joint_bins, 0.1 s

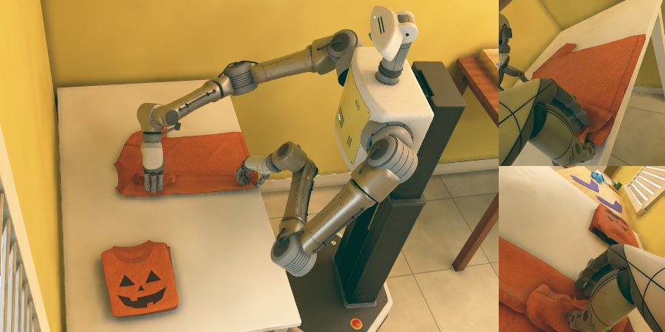R joints 50 27 -44 72 81 -69 -53, 690 -87 809, 0 0 -100, 3 100 0, 34, tips 14 26 134, 25 76 135, 6 76 135, -11 76 131. L joints 38 21 -92 125 -3 -87 75, 365 -84 808, 3 -2 -100, -84 55 -3, 27, tips 15 -29 134, 25 -72 135, 7 -72 135, -12 -73 131. Torso joints 754. Base. Camera 754 1275 2365, -18 -66 -72, -98 14 12

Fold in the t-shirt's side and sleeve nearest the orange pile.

128 128 128 128 128 128 128 84 128 128 128 128 128 128 128 128 128 128 128 128 128 128 128 128 128 128 128 65 128 128 128 128 128 128 128 128 128 128 128 128 128 128 128 128
